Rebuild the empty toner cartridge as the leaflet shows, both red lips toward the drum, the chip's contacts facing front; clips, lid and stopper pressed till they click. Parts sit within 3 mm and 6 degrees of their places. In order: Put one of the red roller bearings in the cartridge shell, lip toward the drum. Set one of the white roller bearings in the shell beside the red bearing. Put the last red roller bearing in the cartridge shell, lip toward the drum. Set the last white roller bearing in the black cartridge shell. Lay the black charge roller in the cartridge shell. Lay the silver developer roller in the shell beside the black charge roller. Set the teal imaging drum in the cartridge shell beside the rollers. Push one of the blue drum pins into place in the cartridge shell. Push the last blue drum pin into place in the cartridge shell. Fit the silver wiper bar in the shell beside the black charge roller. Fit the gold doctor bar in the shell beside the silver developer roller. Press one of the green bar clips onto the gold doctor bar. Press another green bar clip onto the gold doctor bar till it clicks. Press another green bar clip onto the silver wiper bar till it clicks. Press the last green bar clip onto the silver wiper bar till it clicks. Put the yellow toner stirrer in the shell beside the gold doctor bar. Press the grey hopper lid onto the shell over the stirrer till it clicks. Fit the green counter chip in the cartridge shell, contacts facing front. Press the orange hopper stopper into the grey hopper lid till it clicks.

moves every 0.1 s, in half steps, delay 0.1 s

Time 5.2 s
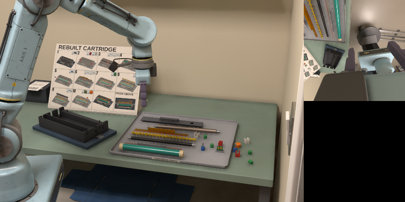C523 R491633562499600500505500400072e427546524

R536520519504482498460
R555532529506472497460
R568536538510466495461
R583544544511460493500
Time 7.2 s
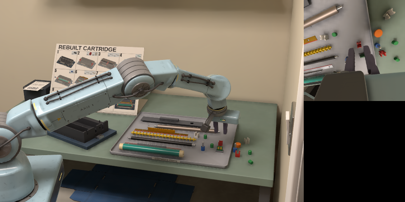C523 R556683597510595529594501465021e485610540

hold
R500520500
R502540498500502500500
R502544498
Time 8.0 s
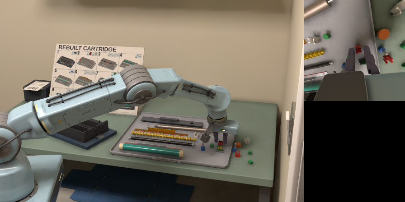C523 R557694597510595529593501464021e487616540

hold
hold
R498498500498500500488
hold
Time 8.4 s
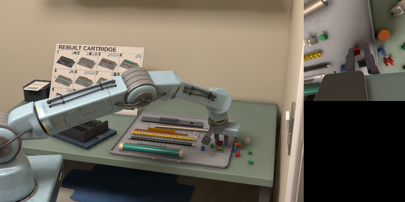C523 R557694597510595529593501464021e487617540

R500500500
hold
hold
R500500500500500500496
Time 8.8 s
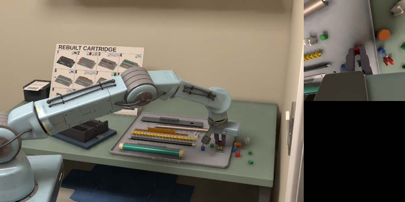C523 R557694597510595528593501464012e487617541

hold
hold
R500478500
R496456500
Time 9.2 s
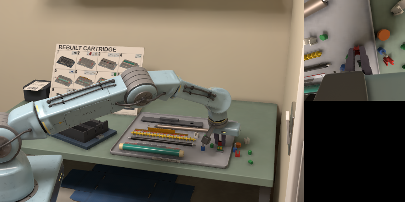C523 R557694597510595528593501464012e487616540

R473442507500502500500
R445444513500504500500
R417454518500506500500
R400470522500508500500
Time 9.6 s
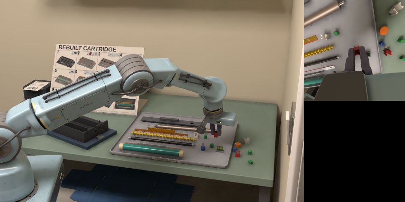C523 R549682599511595528592500462012e481598539

R392484524500508500500
R384488527500508500500
R384490527498508502500
R382492527498508502500
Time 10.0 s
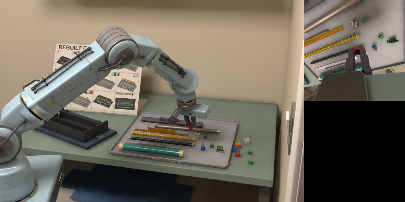C523 R527678604513595528590500457012e472584541

R384492527500506500500
R382492527500508500500
R382492527498508502500
R382492529498508502500
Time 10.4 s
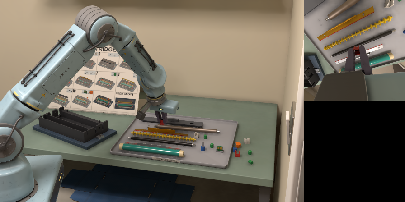C523 R498676610515595526587500451012e453569550

R384492527500508500500
R382492527500508500500
R380492528500508500500
R384494529500508500500
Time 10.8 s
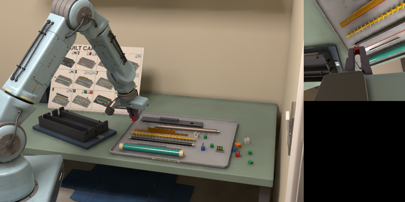C523 R472674616516595525584500445012e434561559

R396502526500506502500
R408510523500506502500
R437520514
R467526507500502500500
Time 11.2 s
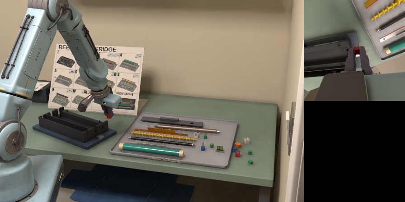C523 R450675622517595524581500441012e419560567

R490520503
R496508502
hold
hold
